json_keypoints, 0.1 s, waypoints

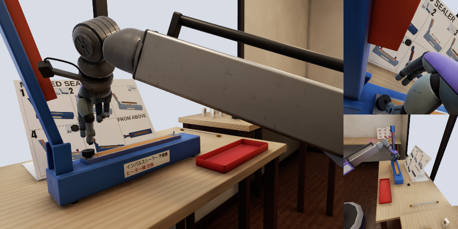R 783 347 127, 7 1 -100, 97 -25 7, 42, tips 15 19 122, 24 76 123, 6 76 123, -9 31 78, -18 32 70. Base. Camera 275 528 236, 75 -65 -13, -66 -75 -4
{"arm": {"points": [774.9, 346.6, 246.4, 753.4, 355.2, 124.6, 813.6, 339.5, 128.8], "thumb": [15.1, 18.9, 122.0], "index": [24.1, 76.3, 122.9], "middle": [6.0, 76.1, 123.1], "ring": [-8.5, 31.5, 78.4], "little": [-18.3, 32.3, 70.4]}, "base": [0.0, 0.0, 0.000]}

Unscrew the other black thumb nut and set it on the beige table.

{"arm": {"points": [772.1, 356.9, 238.4, 743.1, 364.2, 118.0, 804.0, 348.2, 118.8], "thumb": [15.2, 18.9, 122.0], "index": [24.1, 76.1, 122.9], "middle": [5.9, 75.8, 123.0], "ring": [-8.5, 31.4, 78.0], "little": [-17.6, 32.0, 70.2]}}
